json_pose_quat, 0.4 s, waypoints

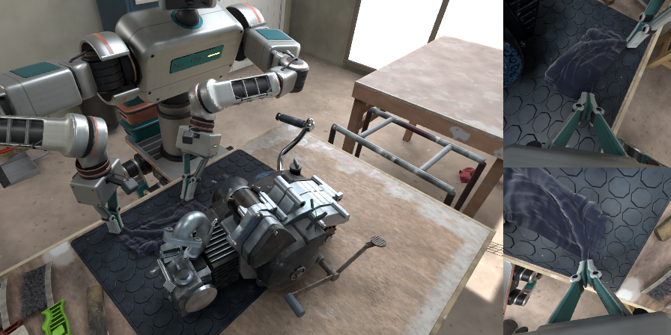R 497 -485 24, -1 0 -100, 57 -82 0, 1. L 523 -291 23, 17 -46 -87, -94 -34 0, 1. Camera 1092 -624 654, -54 55 -64, 69 72 3
{"right": {"position": [0.497, -0.485, 0.024], "rotation": [0.002, -0.954, -0.301, 0.002], "gripper": 0.001}, "left": {"position": [0.523, -0.291, 0.023], "rotation": [0.144, 0.793, -0.554, 0.210], "gripper": 0.001}}

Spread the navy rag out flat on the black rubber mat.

{"right": {"position": [0.513, -0.489, 0.058], "rotation": [-0.001, -0.954, -0.301, -0.001], "gripper": 0.000}, "left": {"position": [0.531, -0.289, 0.056], "rotation": [0.164, 0.785, -0.558, 0.212], "gripper": 0.000}}
